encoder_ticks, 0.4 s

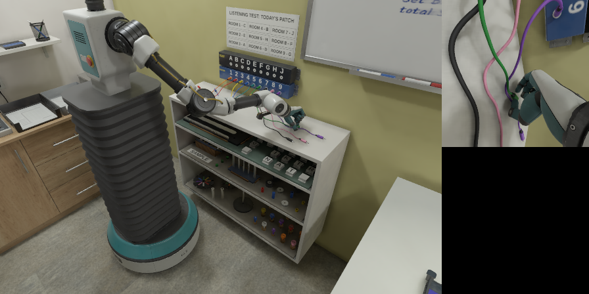R joints 19 40 61 43 -33 -53, 521 -625 861, 26 -53 -81, 93 36 6, 8, tips 16 31 105, 18 64 108, 6 44 74, -10 40 66, -21 39 59. Torso joints 413. Base. Camera -526 -1111 1549, 59 56 -58, 67 -74 -3
2259,2508,2741,2532,1675,1441,8,16,31,105,18,64,108,6,44,74,-10,40,66,-21,39,59,413,0,0,2048

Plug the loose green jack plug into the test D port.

2260,2506,2733,2537,1680,1434,3,18,32,106,19,57,108,6,43,75,-10,40,66,-21,40,59,412,0,0,2048
